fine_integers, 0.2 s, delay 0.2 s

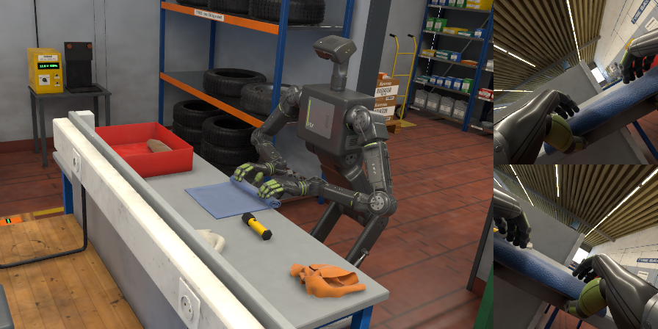R 397 -79 868, 79 17 -59, 60 -1 80, 49, tips 15 15 125, 21 78 126, 4 80 125, -13 76 122, -28 79 109. L 394 71 868, 78 -18 -61, -61 0 -79, 48, tips 15 -14 125, 21 -77 126, 4 -76 126, -12 -77 122, -28 -78 109. Base. Camera 1439 1481 1670, -52 -78 -36, -84 53 8
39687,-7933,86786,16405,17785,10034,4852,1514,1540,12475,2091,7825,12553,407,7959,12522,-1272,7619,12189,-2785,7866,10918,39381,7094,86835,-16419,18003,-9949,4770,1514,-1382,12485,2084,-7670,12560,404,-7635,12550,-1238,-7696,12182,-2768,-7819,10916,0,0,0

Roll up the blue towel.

39419,-7939,86849,16465,17808,10036,3558,1518,2296,12367,2089,7199,12516,410,7410,12484,-1270,7077,12189,-2789,7239,10918,39050,7105,86933,-16462,18027,-9940,3042,1515,-2333,12486,2082,-6846,12559,406,-6885,12550,-1237,-6925,12183,-2773,-7140,10917,11,2,0
